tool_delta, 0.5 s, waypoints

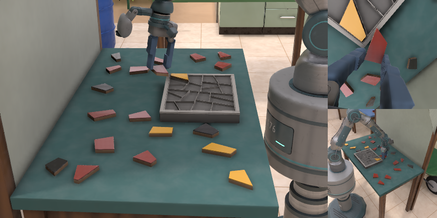R -52 535 1389, -19 98 -8, -91 -21 -37, 43. Base. Camera 604, -1 45 89, 100 2 0

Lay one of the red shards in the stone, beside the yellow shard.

R567400481501492540496 B500500500
